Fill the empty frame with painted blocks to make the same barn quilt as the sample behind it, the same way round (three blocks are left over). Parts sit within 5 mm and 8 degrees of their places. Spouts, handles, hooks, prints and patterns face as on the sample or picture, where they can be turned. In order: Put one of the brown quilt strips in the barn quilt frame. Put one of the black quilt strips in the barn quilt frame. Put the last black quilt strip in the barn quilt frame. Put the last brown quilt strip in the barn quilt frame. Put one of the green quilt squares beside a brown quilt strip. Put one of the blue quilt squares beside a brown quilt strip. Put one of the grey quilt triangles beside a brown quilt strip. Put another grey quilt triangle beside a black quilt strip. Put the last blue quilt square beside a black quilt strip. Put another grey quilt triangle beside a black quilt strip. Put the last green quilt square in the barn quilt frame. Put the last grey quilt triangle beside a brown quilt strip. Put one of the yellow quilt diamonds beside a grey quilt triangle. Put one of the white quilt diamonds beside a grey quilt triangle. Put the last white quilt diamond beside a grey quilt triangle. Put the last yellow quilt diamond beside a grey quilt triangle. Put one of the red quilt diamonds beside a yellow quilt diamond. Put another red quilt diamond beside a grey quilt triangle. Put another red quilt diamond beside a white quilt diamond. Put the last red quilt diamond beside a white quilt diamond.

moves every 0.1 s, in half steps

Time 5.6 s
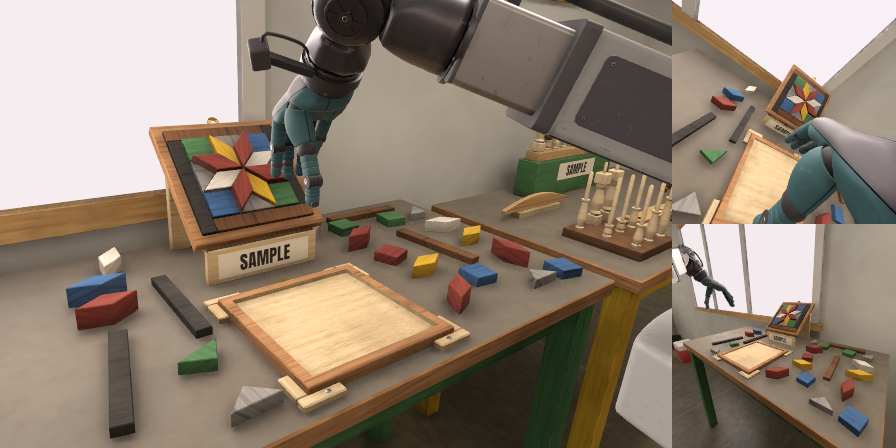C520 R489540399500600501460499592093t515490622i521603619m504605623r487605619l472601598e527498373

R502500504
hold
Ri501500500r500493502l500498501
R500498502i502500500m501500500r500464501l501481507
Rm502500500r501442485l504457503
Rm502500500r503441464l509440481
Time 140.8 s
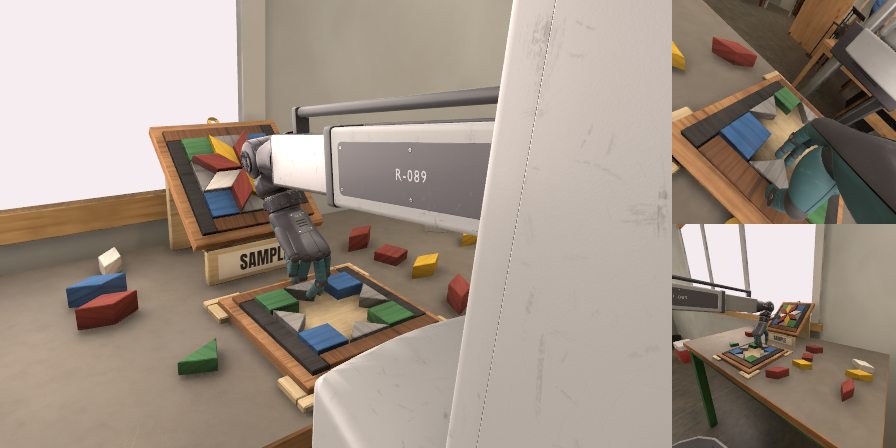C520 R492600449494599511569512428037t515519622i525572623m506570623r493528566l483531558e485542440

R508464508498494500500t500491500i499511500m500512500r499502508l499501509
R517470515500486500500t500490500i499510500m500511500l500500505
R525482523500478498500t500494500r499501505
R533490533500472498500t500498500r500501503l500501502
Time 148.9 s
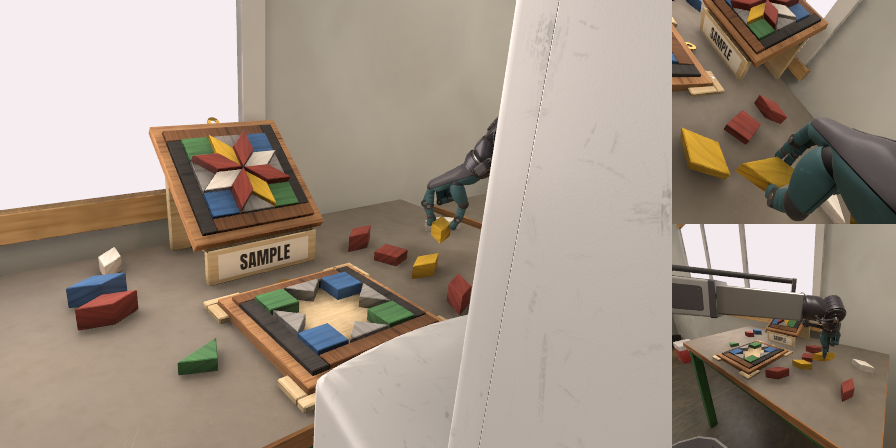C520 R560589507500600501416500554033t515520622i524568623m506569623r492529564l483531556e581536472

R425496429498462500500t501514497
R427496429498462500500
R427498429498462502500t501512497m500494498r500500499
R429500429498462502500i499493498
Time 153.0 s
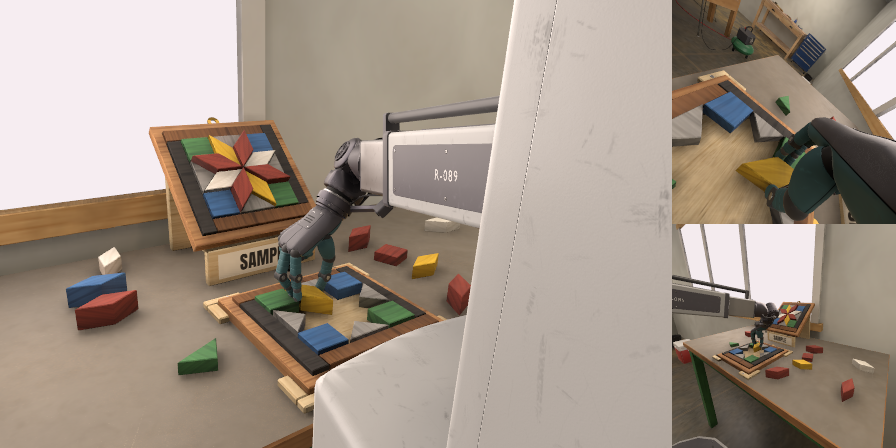C520 R492598441500600499419499441034t515520622i524568623m507569623r492529564l483531556e519543437

R496502504t500499500i500499500m500499500r500500501
R496502504i500501500m500501500r500500501
R496502504r500500499
Rt501500500i500502500m500502500r500500499
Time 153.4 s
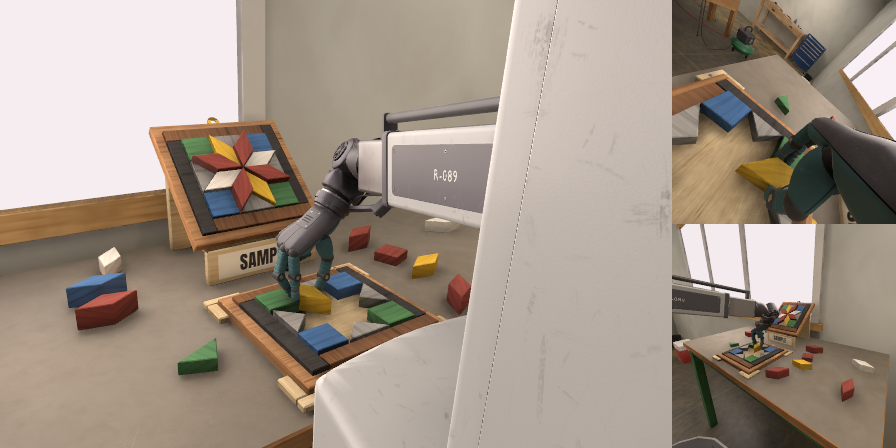C520 R491598441500600499419499441037t515518622i524570624m507569623r492529564l483531556e518543438

Rt500499500m500502500
R500500502t500495500i500505500m500507500r500500501l500500501
R500494502t500493500i500510499m500513500r499501505l500500502
R496478500t499491500i500513499m499516500r499501506l500500509
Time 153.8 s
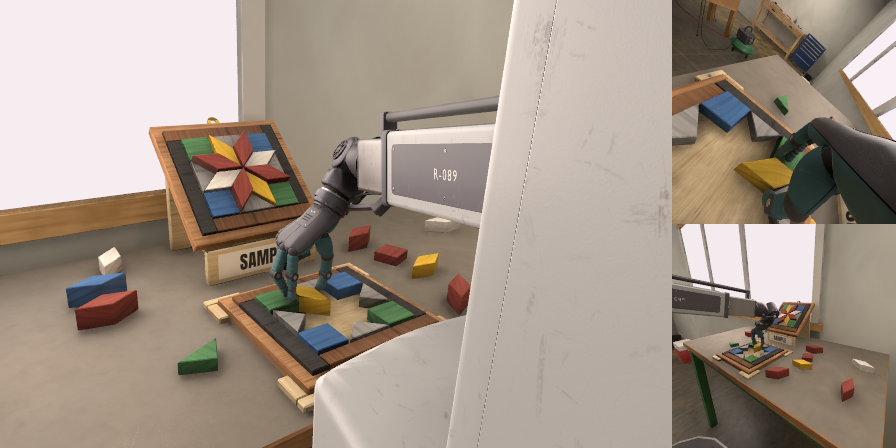C520 R491597441500600500419499441051t516512622i524577624m507579623r492529567l483531558e518543438

R488466497500502500500t499492500i500512499l500499508
R470470491502506500500t499496500i500507500m500505500r500500506l500501508
R449480486502510502500t500499500m500501500r500500505
R427490483502516502500t500502500r500501503l500502505
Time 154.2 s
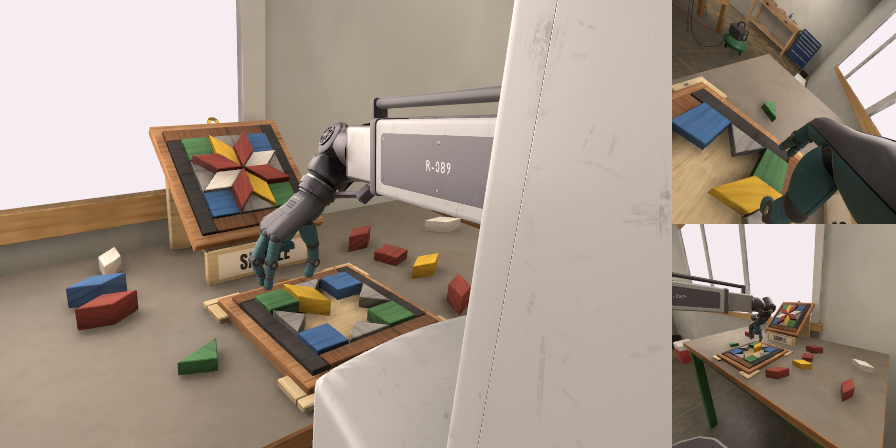C520 R482591439499600501416500446065t515507622i524587623m506587623r492530575l482531567e514537434

R411496484504518504500r500501502l500501502
R403496486504520504500r500501502l500501502
R399496490504522504500l500501502
R398498496506522504500
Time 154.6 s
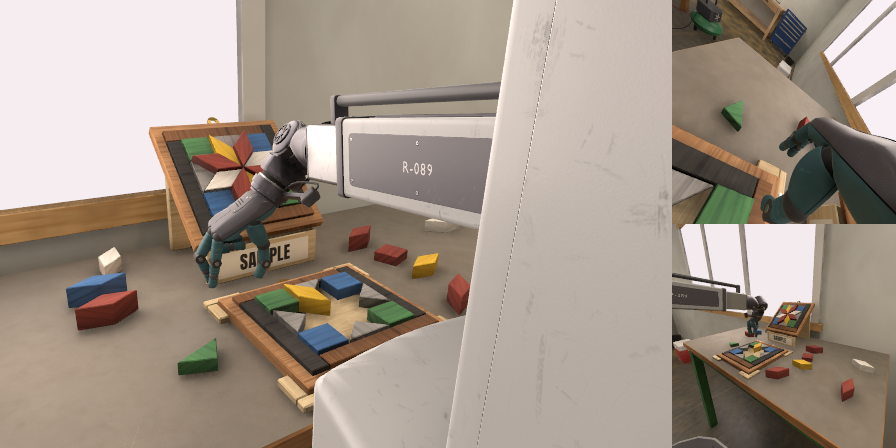C520 R460590436499600505409501459063t515509622i524587623m506587623r492531578l482532569e499536428

R398500504506522504500
R398500512506524504500l500500501
R401500520506524504500
R403500530506524504500
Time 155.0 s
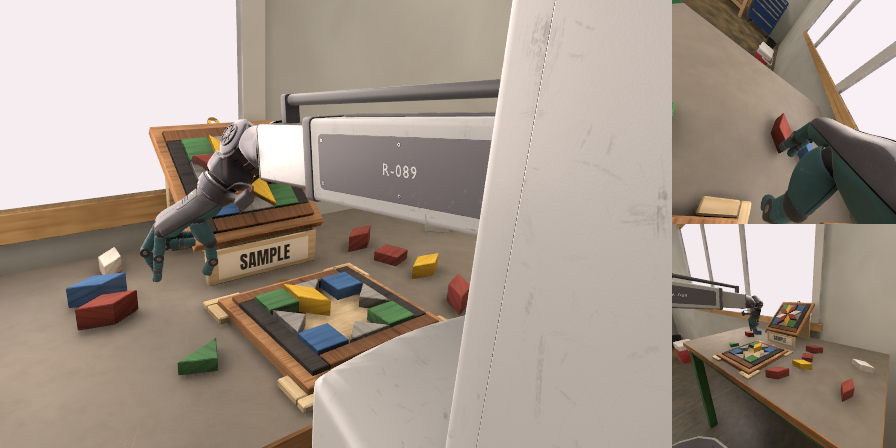C520 R438590439498600509403501476063t515509622i524587623m506587623r492531578l482532570e482536425

R404502538508524504500
R408504546508524504500
R412504552506522502500
R417506562506522502500
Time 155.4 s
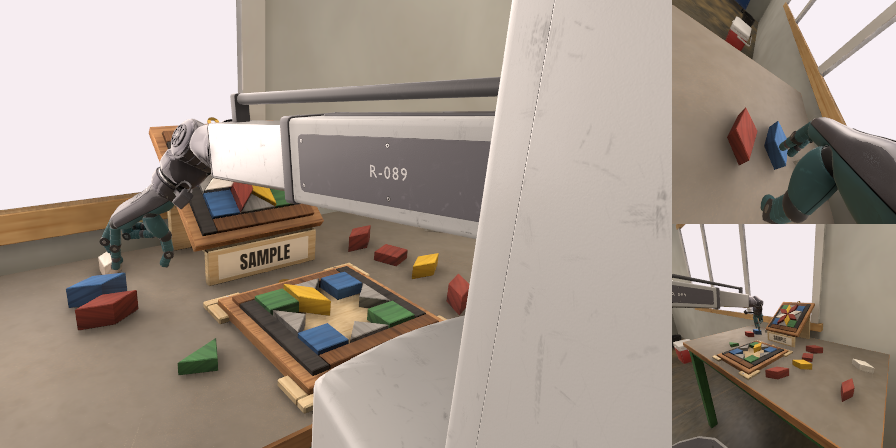C520 R418591450500599514400501493063t515509622i524587623m506587623r492531578l482532570e464537429

R421508568508522502500
R427510573508522502500
R431510575506522502500
R439512575506520500500
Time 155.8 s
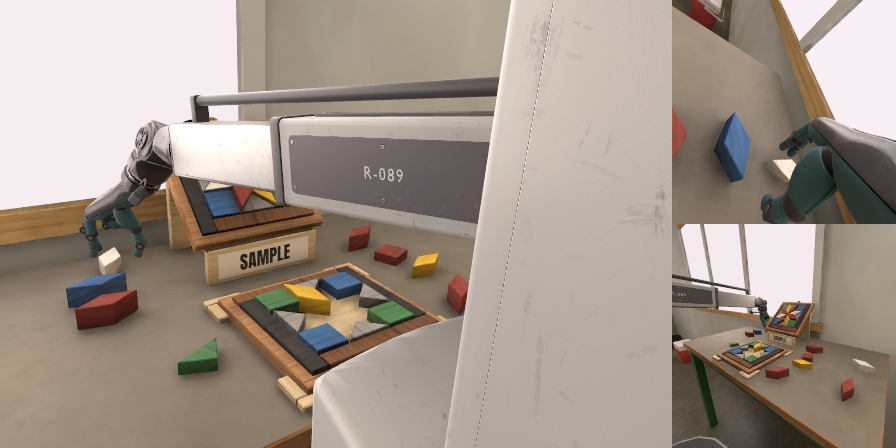C520 R402593465502598518400501509063t515509622i524587623m506587623r492531578l482532570e448539437

R447514572506518500500
R461512560506514502500
R474508545504510502500
R487504527
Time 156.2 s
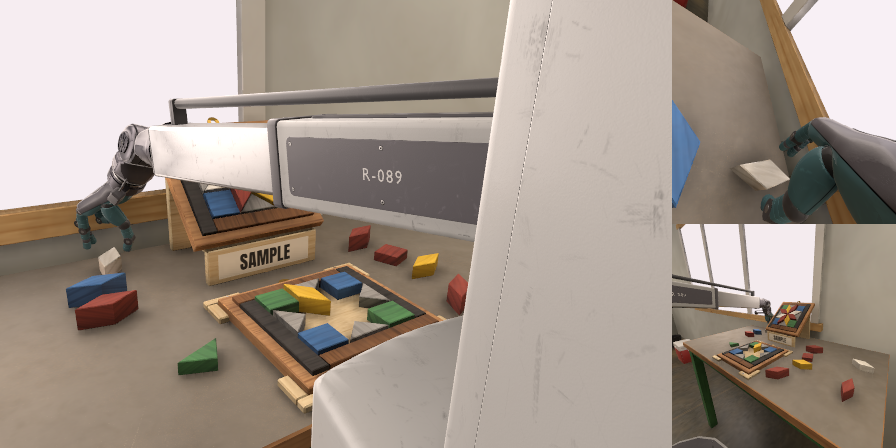C520 R394595476504598520402500518063t515509622i524587623m506587623r492531578l482532570e438542446

hold
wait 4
R502498502
hold
hold
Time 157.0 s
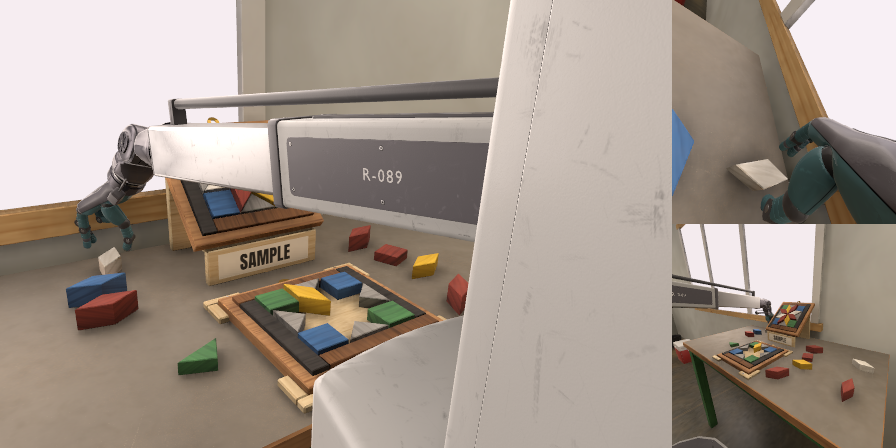C520 R394595477504598521402500518063t515509622i524587623m506587623r492531578l482532570e437542447

hold
R504516500t500503500i500501500m500497500
R504532500500498498500t500507500i500497500m500493500
R502532500t500510500i500493500m500490500
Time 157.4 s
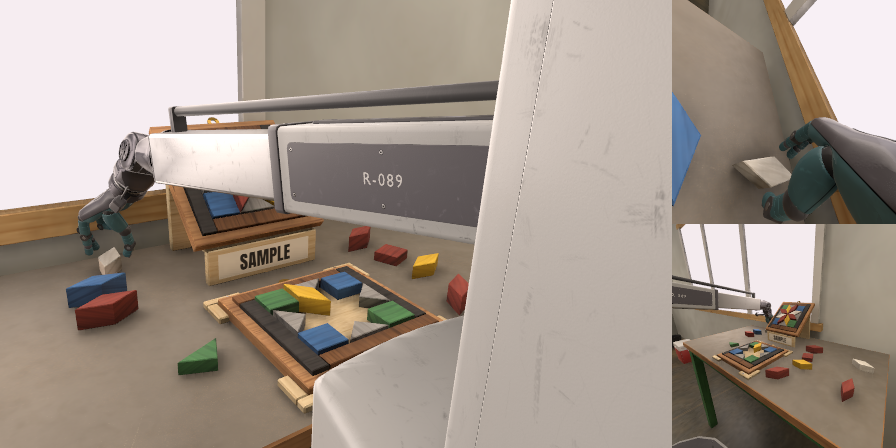C520 R395600477505598521402501518055t515513622i524585623m506582623r492531578l482532570e437545447

R502524500500500500500t500509500i500491500m500489500
R502512502t500506500i500492500m500489500
Rt500504500i500492500m500495500
Rt500504500i500492500m500496500
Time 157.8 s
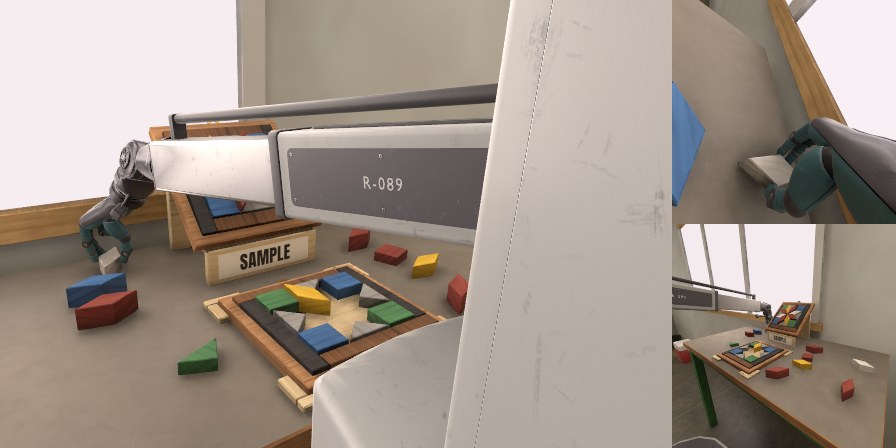C520 R395602477504598521402501518037t515521622i524574623m506572623r492531578l482532570e437548447

Rt500495499i500496499m500499499
Rt500501499i499495499m500495499r500500497l501499499
Rt501508497i499493499m500494498r500499496l501499496
Rt501513497i499492499m500492498r500499496l502499496
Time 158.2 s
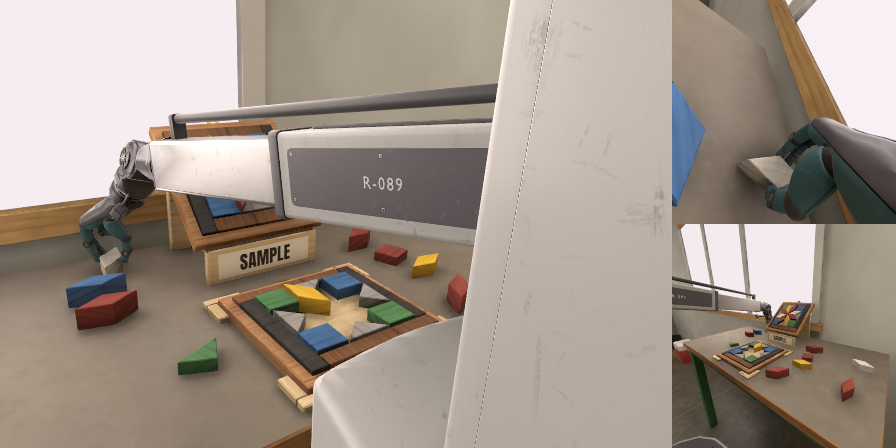C520 R395602477504598521402501518034t515520621i523569623m506569622r492530575l482531568e437548447

Rt501513497i500491499m500491498r500499496l502500496
Rt501513497r500499496l502500496
Rt501514497r500499496l501499496
R502496500r500499496l501499496
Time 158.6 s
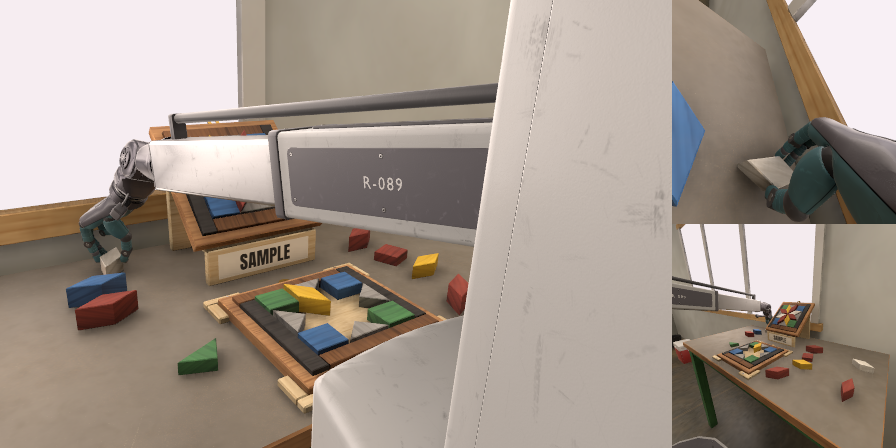C520 R395602477504598521402501518033t515519622i524568623m507567623r492529571l484531562e437548447

R504478498r500499496l500499496
R508458492500504500500r500499496
R521448477500510500500r500499496l500500498
R534448458500516500500
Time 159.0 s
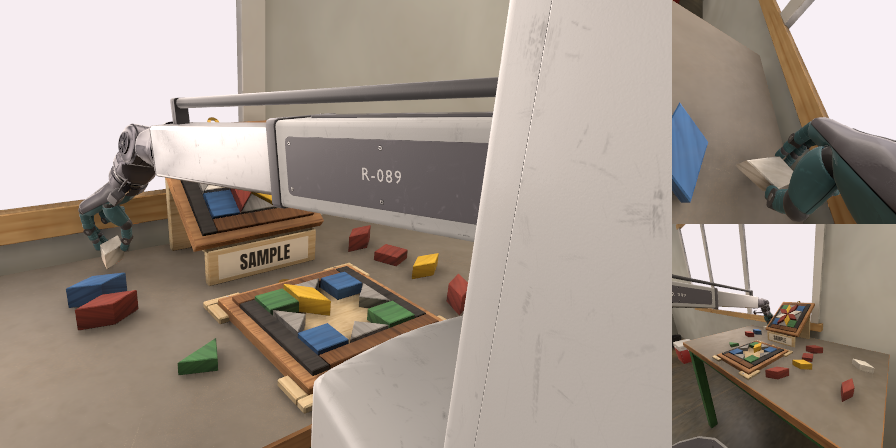C520 R398593473505598521403500523033t515519622i524568623m507567623r492528567l483530558e439541443

R549458440500524500500r500500497l501501499
R559472427500528500500
R563482423498530500500
R565490421498532500500
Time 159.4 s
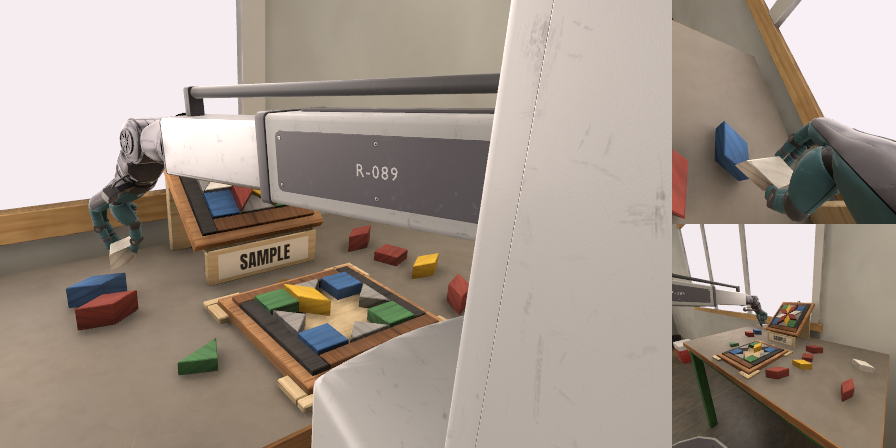C520 R410587457509598519410500543033t515519622i524568623m507567623r492528566l484531557e449535424

R565496419500532500500r500501498
R567500419500534500500
R565502419498534498500
R565504421498532498500
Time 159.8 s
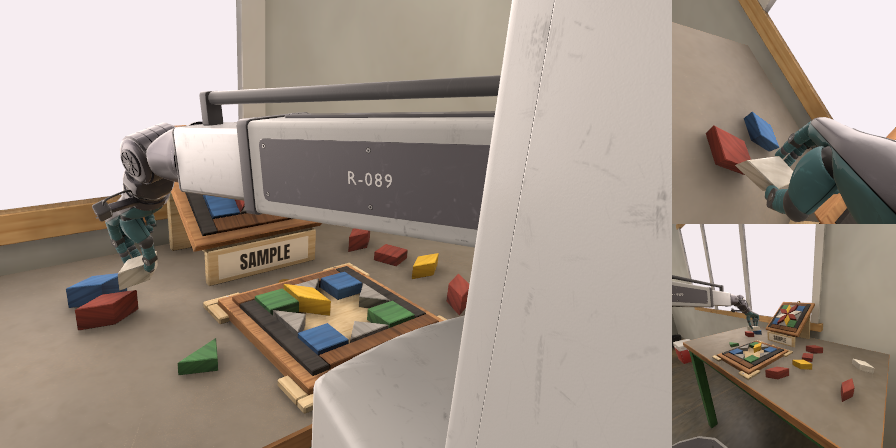C520 R424587438513598516423499564033t515519622i524568623m507567623r492529565l484531557e460534402

R563504425500530500500
R557506429500528500500
R546504444498522498500
R534504462498516498500
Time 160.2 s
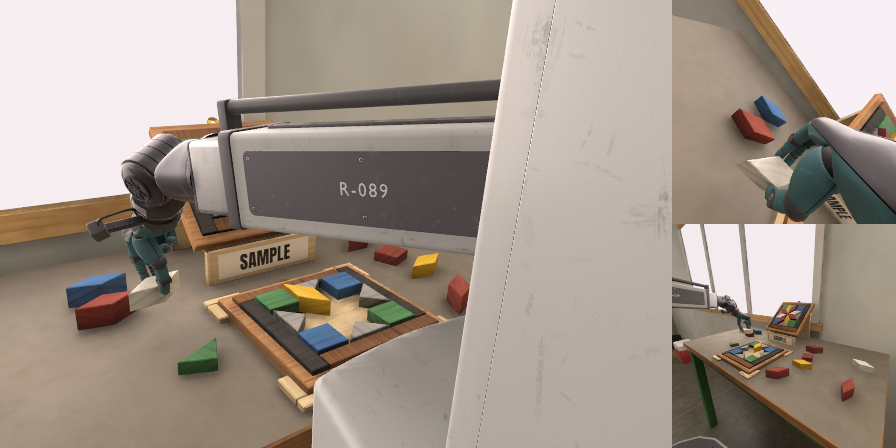C520 R436588424515598514437499577033t515519622i524567623m507567623r493529565l484531557e469535385

R517504481498510498500
hold
hold
hold
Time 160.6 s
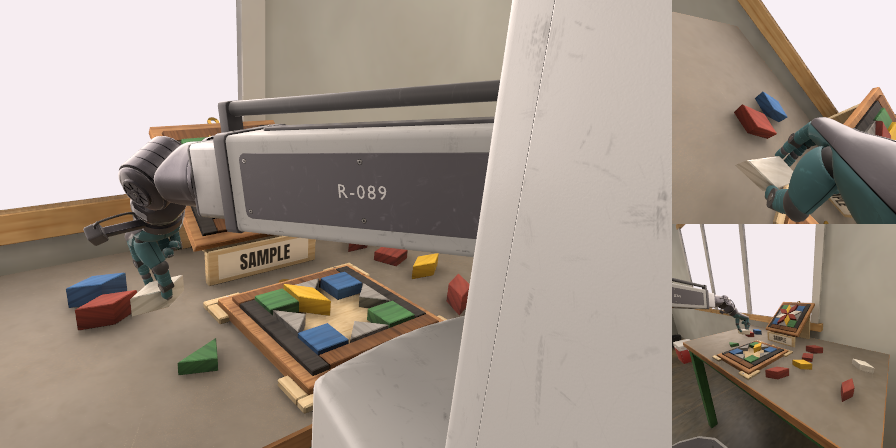C520 R437588423516598513439500579033t515519622i524567623m507567623r493529565l484531557e470535383

hold
hold
B499498500
B496490500
B492479500
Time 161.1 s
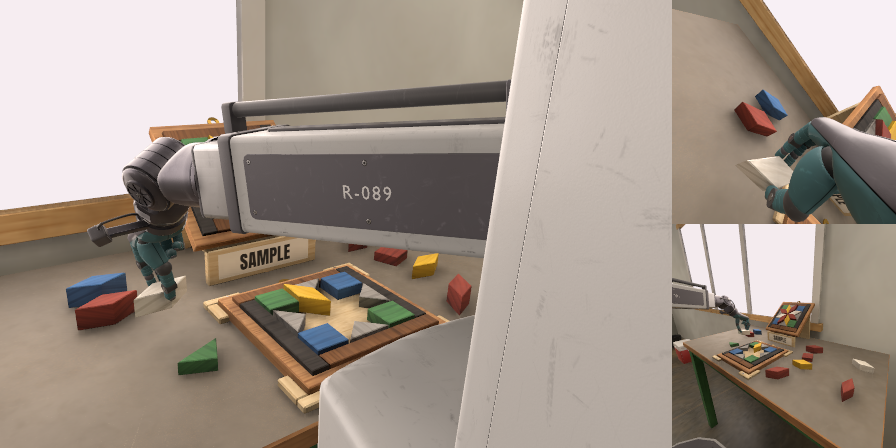C520 R439589423516598512439500579033t515519622i524568623m507567623r493529565l484531557e471535383

B488468500
B484460500
Rt502515497r499500498 B482453500
B480448499
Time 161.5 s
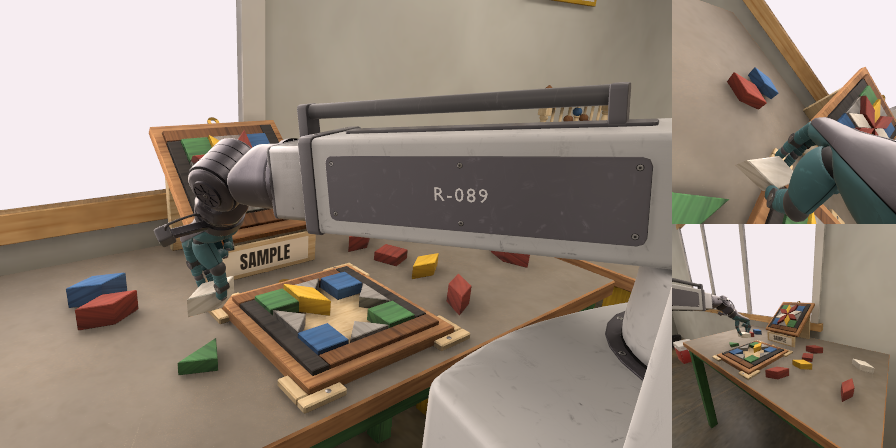C520 R460588424516598512439500579033t515519622i524568623m507567623r492529565l484531557e490535384

B479446499
B479446500
B480448500
B482452500
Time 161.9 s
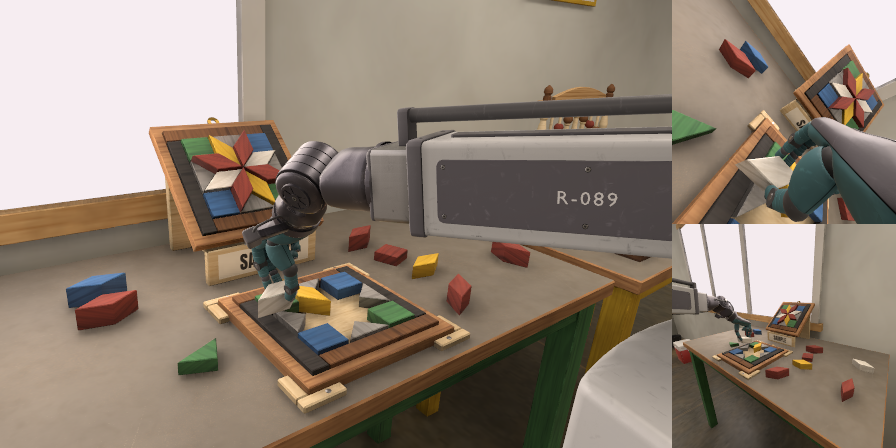C520 R485588425516598512439500579033t516519622i524568623m507567623r492529565l483531557e514535385

R500500502 B484459500
B488469500
B492479500
B496489500
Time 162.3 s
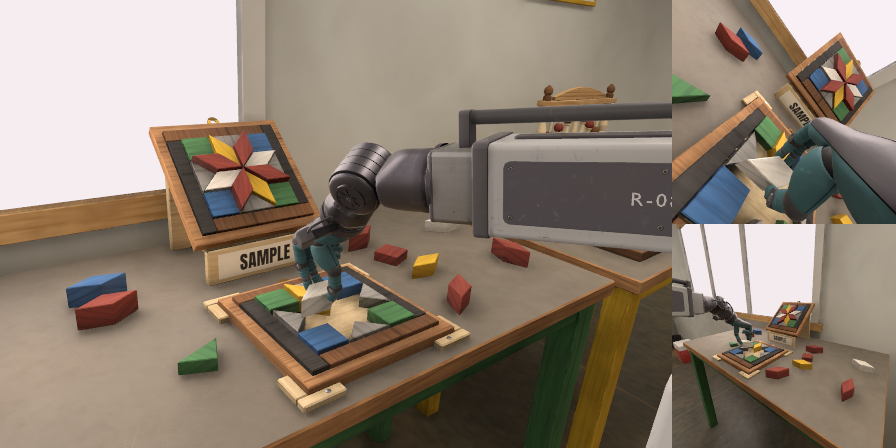C520 R498588426516598512439500579033t516519622i524568623m507567623r492529565l483531557e530535386

hold
hold
hold
hold
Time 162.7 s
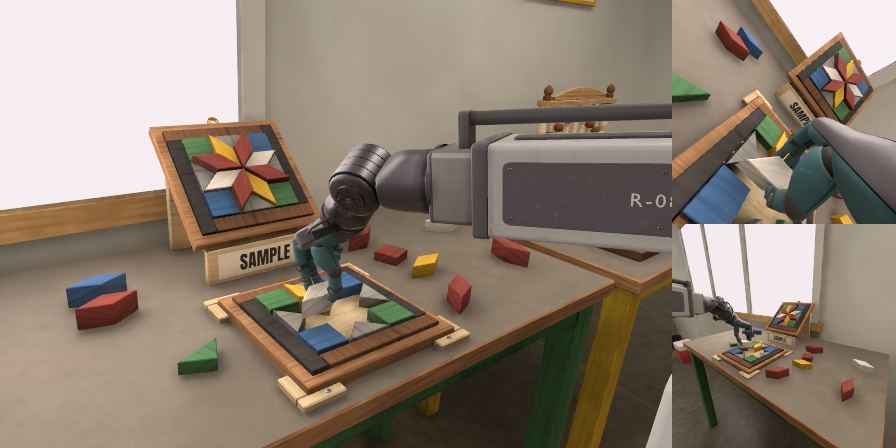C520 R498588426516598512439500579033t516519622i524568623m507567623r492529565l483531557e531535386

hold
hold
hold
R500506504
R498514504
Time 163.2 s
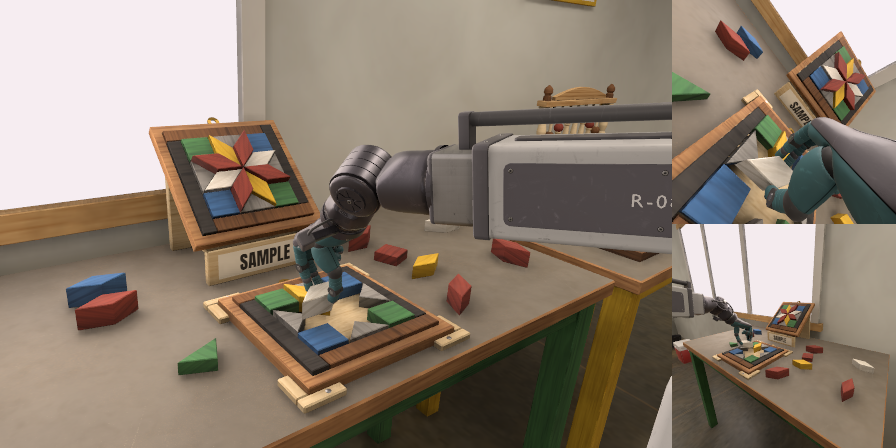C520 R498589426516598512439500579033t516519622i524568623m507567623r492529565l483531557e531535386

R498520504
R500524504
R500524504500500502500
R500524502
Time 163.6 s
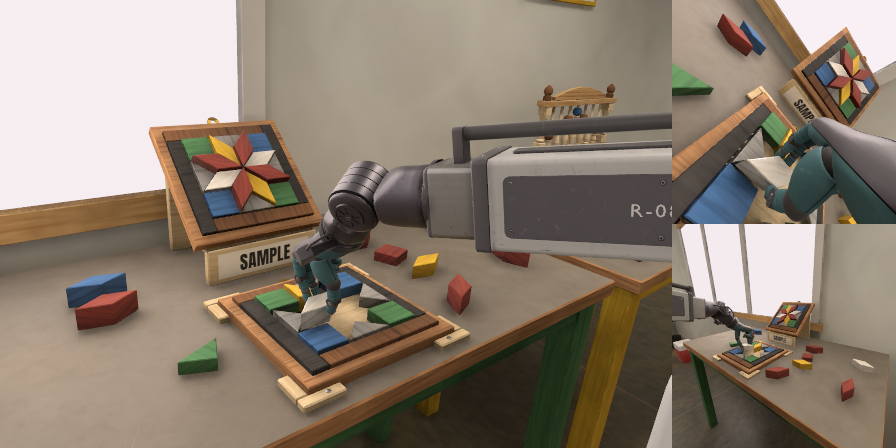C520 R498595426516598513439499579033t516519622i524568623m507567623r492529565l483531557e530539386

R502522502
R502516502
hold
R500502502
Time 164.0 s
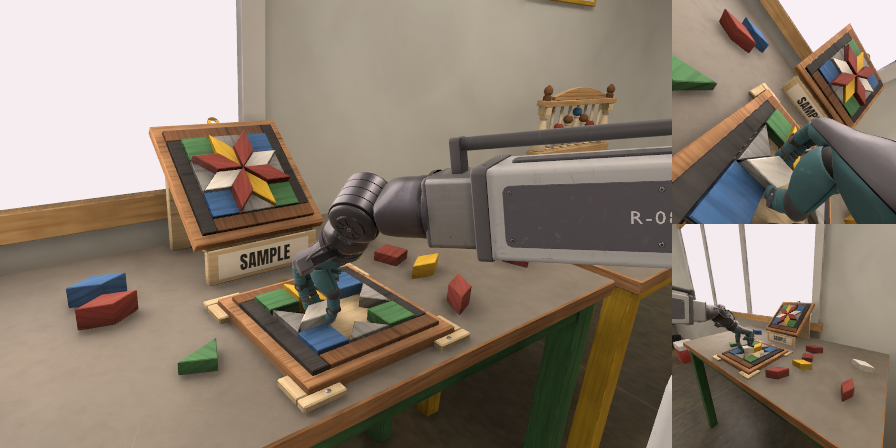C520 R498598426515598513439499579033t516519622i524568623m507567623r492529565l483531557e530542386

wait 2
R500500500t501511498i499494499m499494498
R498502498t500504500i500498500m500498500r500500499l500500501
R496502498t500499500i500501500m500501500r500500501l500500501
Rr499500500l501500500
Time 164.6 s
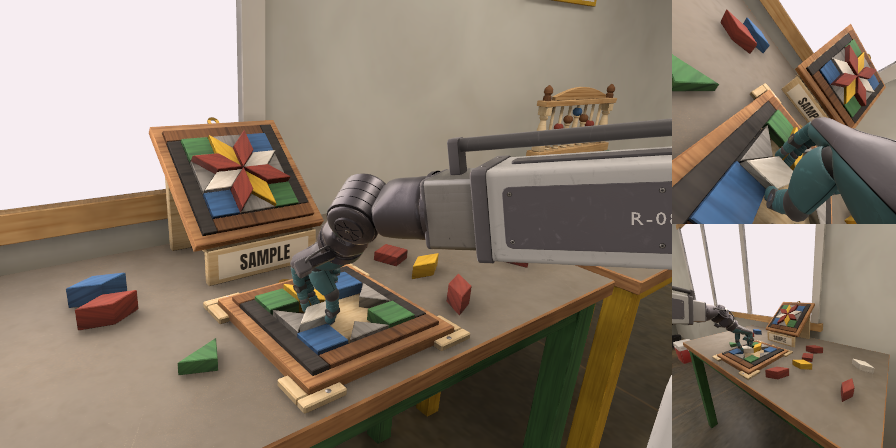C520 R497598426515598513439499579035t515518622i524568623m506568623r492529565l483531557e530542386

R498500500t501499500i500501500m500501500r500500499l501500500
Ri500501500r500500499
R500498500t502497500i500503500m500503500
R502494502t502493500i500508500m500508500r500500503l500500503
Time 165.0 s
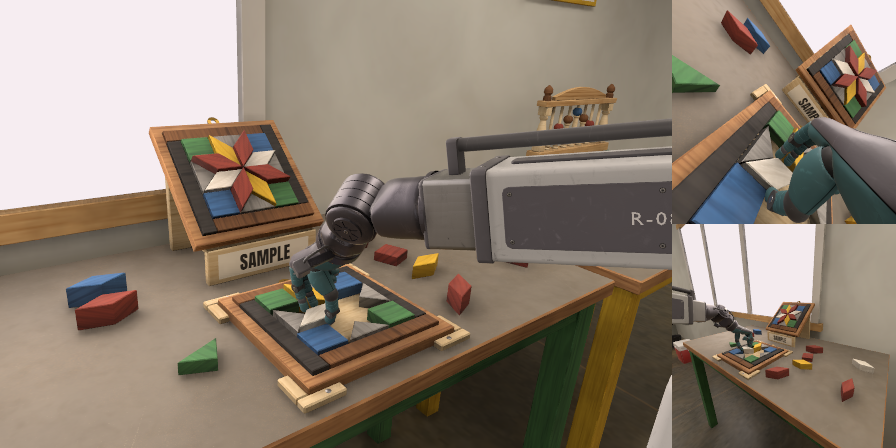C520 R497598425515598513439499579038t514517622i524570623m507570623r492529565l483531557e529542386

R504478506500502500500t502489500i500512500m500512500r500501506l499500509
R509466514t500490500i500513500m500513500l499500506
R519470531500506500500t499495500l500500506
R530482551498508502500t499500500r499501503l500500505
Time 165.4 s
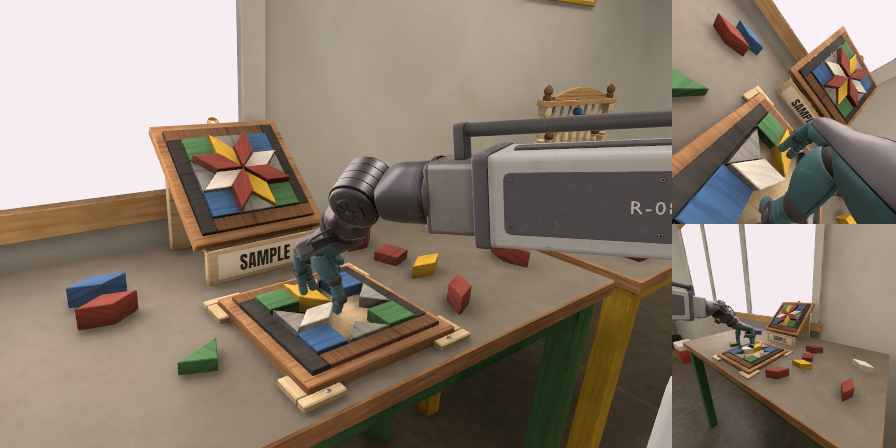C520 R499592428516598512441499581064t515506622i524585623m507584623r492529571l482531564e531538388

R541490570498512502500t500502500r499501503
R550494586498514502500t500503500i499501500r499501503
R552498590498516504500r500501503l501501502
R554498592498516504500r500501503l501501502
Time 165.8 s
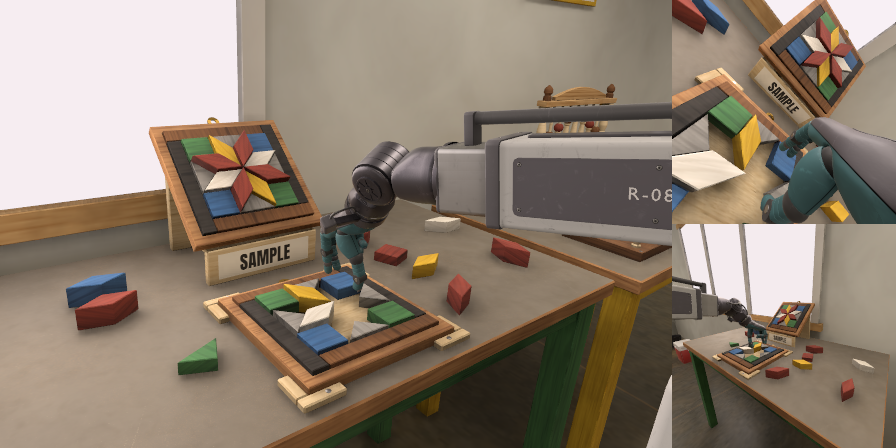C520 R509591445514599509449500586062t515509622i524586623m507586623r491531576l482531568e537537402

R554498592498516502500l500501502
R556500592500516502500l500501502
R556500590500516504500
R554500592500516504500
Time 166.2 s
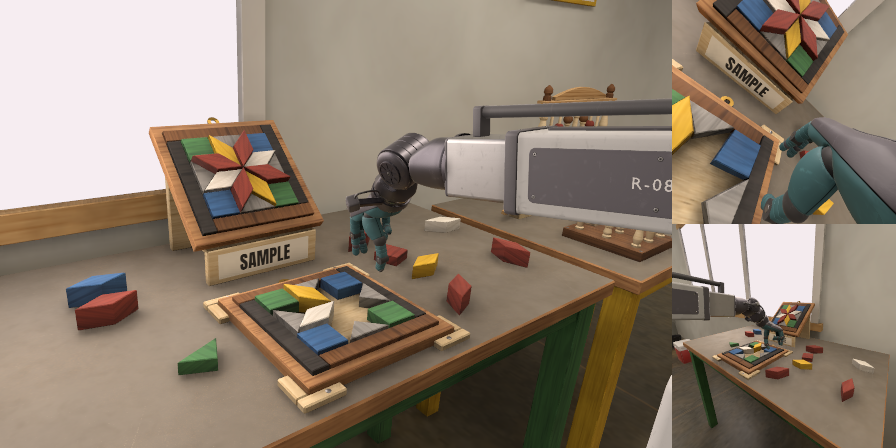C520 R521590465512599506460500592062t515509622i523586623m507586623r491532578l482532570e544537418

R554502592500516502500
R554502592500514502500
R554502590500514504500
R554502590500516504500
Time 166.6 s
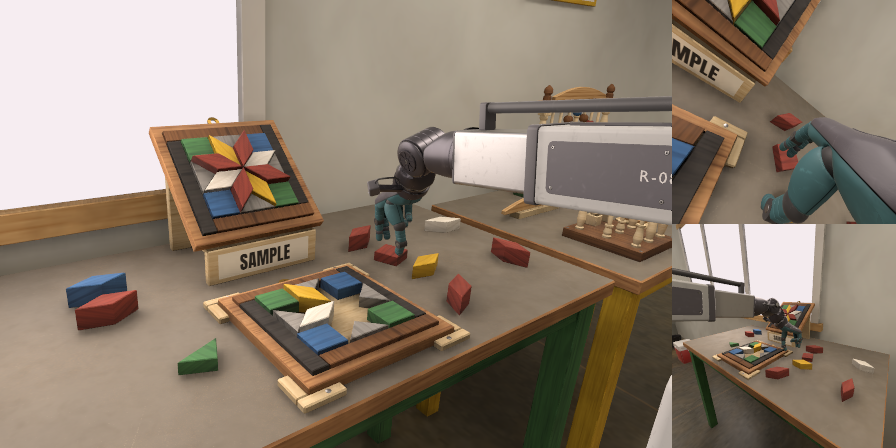C520 R533591484510599503470500596062t515509622i523586623m507586623r491532578l482532570e552537436

R556502592500516504500
R556502592500516502500
R554504590500516502500
R554504592500516504500
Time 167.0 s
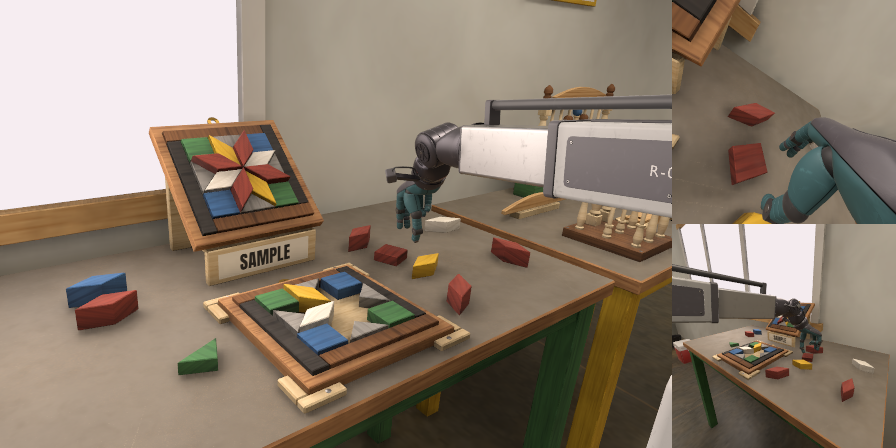C520 R545592504508600501482500598062t515509622i523586623m507586623r491532578l482532570e559538454

R554506590500516504500
R554506590500516504500
R554506590500516504500
R554506590500516502500
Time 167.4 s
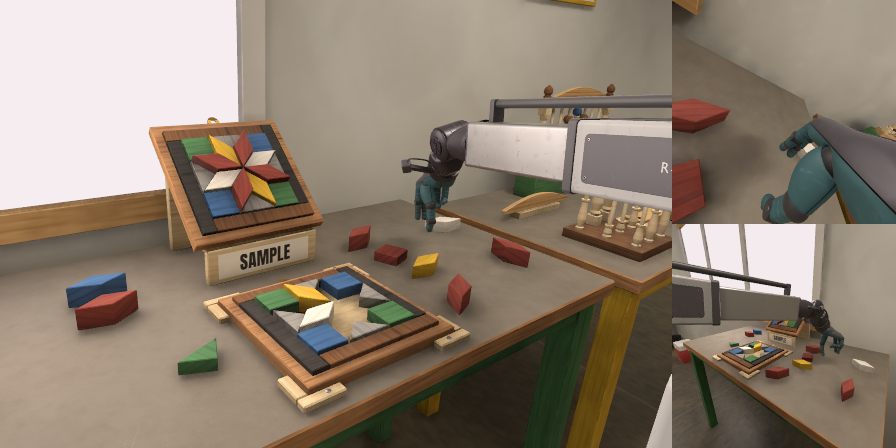C520 R557593524504600500494501600062t515509622i523586623m507586623r491532578l482532570e567539473

R554508588502516502500
R554508588502514504500
R552508584502514504500
R547506576500514504500
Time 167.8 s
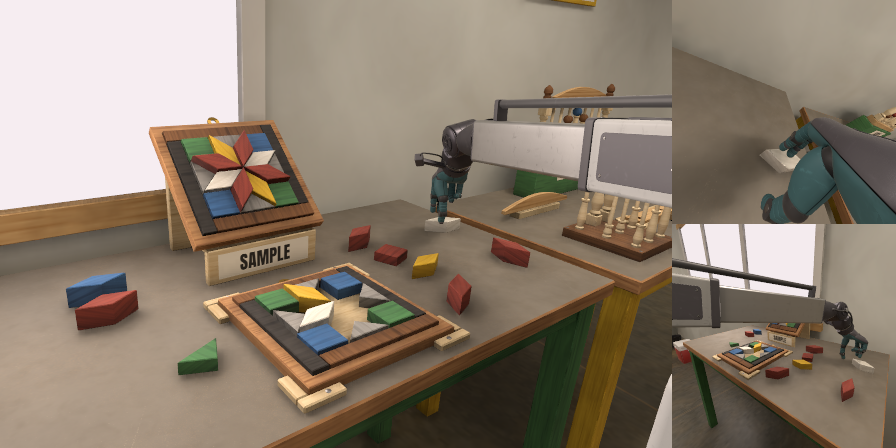C520 R568594543502600500506500600062t515509622i523586623m507586623r491532578l482532570e575541491

R537506560500512502500
R528504545502508500500
R513502523502504500500
R504500508
